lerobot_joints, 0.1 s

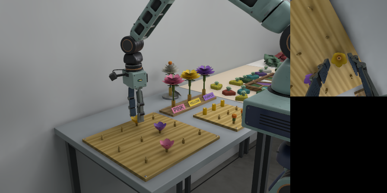R joints -17 49 1 90 -2 41 -57, 552 164 52, 0 -1 -100, 97 -24 0, 58. Torso joints 384. Base. Camera -254 817 475, 71 -62 -32, -67 -75 -4
{"j1.pos": -17.4, "j2.pos": 49.4, "j3.pos": 0.5, "j4.pos": 90.1, "j5.pos": -1.6, "j6.pos": 40.9, "j7.pos": -57.2, "grip.pos": 42, "t1.pos": 384.2, "forward.pos": 0.0, "left.pos": 0.0, "turn_left.pos": 0.0}

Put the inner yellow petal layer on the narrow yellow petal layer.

{"j1.pos": -17.4, "j2.pos": 49.4, "j3.pos": 0.6, "j4.pos": 90.1, "j5.pos": -1.6, "j6.pos": 40.9, "j7.pos": -57.2, "grip.pos": 31, "t1.pos": 384.2, "forward.pos": -0.1, "left.pos": 0.0, "turn_left.pos": 0.0}
